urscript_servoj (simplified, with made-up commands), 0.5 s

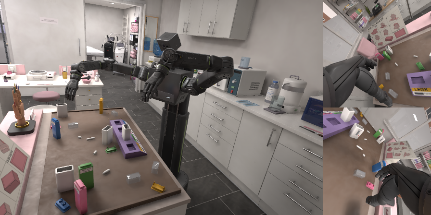R joints 114 74 -114 88 111 -54 -42, 549 -409 1021, 14 -13 -98, 69 72 0, 54, tips 12 6 104, 18 72 105, 3 72 105, -10 73 102, -23 75 92. L joints 141 47 -120 104 95 -69 54, 533 198 1184, 0 0 -100, -100 0 0, 81, tips 13 10 103, 18 -89 104, 3 -90 105, -11 -90 102, -24 -88 86. Torso joints 704. Base. Camera 1205 694 1452, -79 -50 -35, -57 82 10
right: servoj([1.9941, 1.2972, -1.9930, 1.5422, 1.9371, -0.9358, -0.7350])
right: rq_move(85)
right: set_thumb([0.012, 0.006, 0.104])
right: set_index([0.018, 0.072, 0.105])
right: set_middle([0.003, 0.072, 0.105])
right: set_ring([-0.010, 0.073, 0.102])
right: set_little([-0.023, 0.075, 0.092])
left: servoj([2.4628, 0.8129, -2.0907, 1.8189, 1.6583, -1.2026, 0.9460])
left: rq_move(0)
left: set_thumb([0.013, 0.010, 0.103])
left: set_index([0.018, -0.089, 0.104])
left: set_middle([0.003, -0.090, 0.105])
left: set_ring([-0.011, -0.090, 0.102])
left: set_little([-0.024, -0.088, 0.086])
set_torso([0.704])
set_base([0.000, 0.000, 0.0000])

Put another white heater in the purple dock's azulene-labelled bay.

right: servoj([1.7210, 1.1441, -1.9274, 0.8586, 2.4241, -1.1985, -1.7075])
right: set_little([-0.023, 0.074, 0.092])
left: servoj([2.4635, 0.8125, -2.0904, 1.8179, 1.6593, -1.2037, 0.9449])
set_base([0.000, 0.000, -0.0002])
